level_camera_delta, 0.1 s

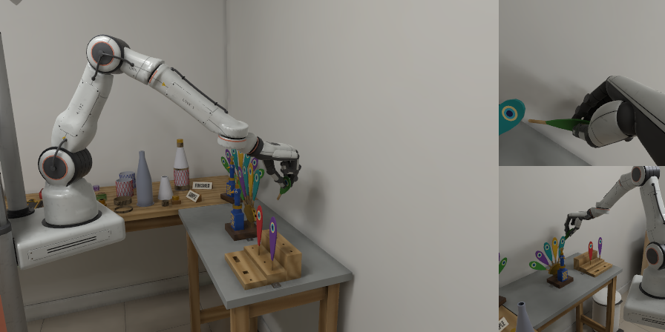R 125 324 1153, 28 92 26, 84 -37 41, 0, tips 21 57 177, 34 78 178, 8 76 178, -15 61 80, -31 59 72. Base. Camera 578, 0 23 97, 100 0 0

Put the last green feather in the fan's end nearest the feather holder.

R480523489501502518500t501520493i498491497m499488494r500500499l501500500
